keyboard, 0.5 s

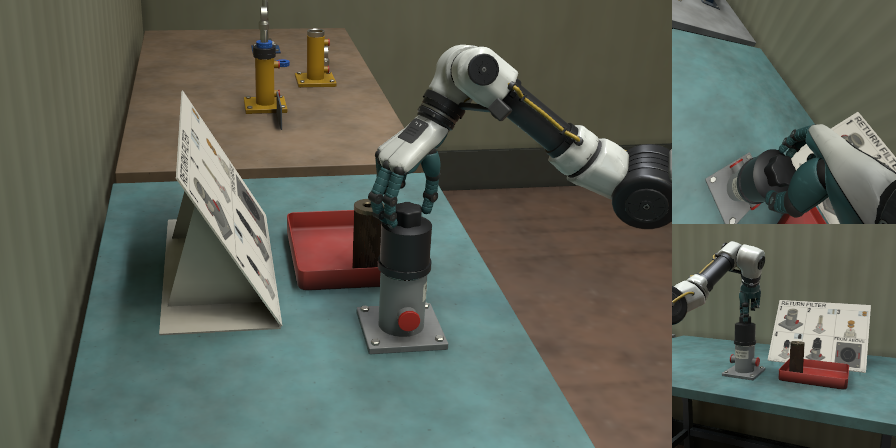R 118 574 1253, 0 100 2, -82 1 -57, 56, tips 15 11 124, 24 82 126, 6 82 126, -10 40 66, -22 39 59. Base. Camera 783, 1 43 90, 100 -2 0

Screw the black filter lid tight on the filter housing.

> a1 q37 x19 thumb 0 11 0 index 0 -10 0 middle 0 -11 0
